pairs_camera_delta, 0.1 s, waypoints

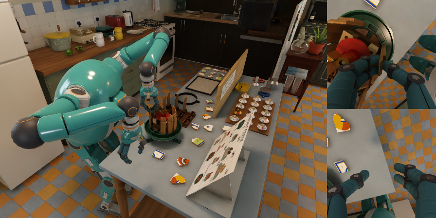R -120 186 820, -1 83 56, -71 39 -59, 45, tips 0 -32 145, 12 31 147, -12 31 147. L -72 3 1096, 4 82 57, -100 3 2, 0, tips 0 8 145, 12 -9 146, -12 -9 146. Base. Camera 803, 1 -82 -57

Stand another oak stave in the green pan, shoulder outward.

R: position x=+0 y=-1 z=+0 rotation rx=-0.5 ry=-0.4 rz=+0.7 grip=+1 thumb thumb_x=+0 thumb_y=+1 thumb_z=+0 index index_x=+0 index_y=+0 index_z=+0 middle middle_x=+0 middle_y=+0 middle_z=+0 | L: position x=+0 y=+10 z=+7 rotation rx=-0.3 ry=+0.7 rz=+0.2 grip=+1 thumb thumb_x=+0 thumb_y=-23 thumb_z=-14 index index_x=+0 index_y=+18 index_z=-9 middle middle_x=+0 middle_y=+18 middle_z=-9 | base forward=+0 left=+0 turn_left=+0.0
